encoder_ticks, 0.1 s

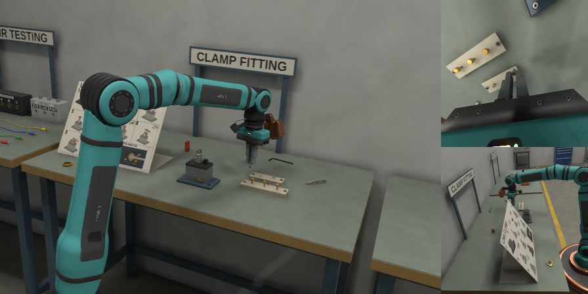R joints 24 7 95 0 78 -7, 669 -269 934, 0 0 -100, 29 96 0, 9. Camera -683 -714 1482, 87 36 -34, 40 -91 5
2319,2125,3125,2047,2938,1970,9

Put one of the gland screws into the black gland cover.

2293,2066,3163,2053,2961,2017,0
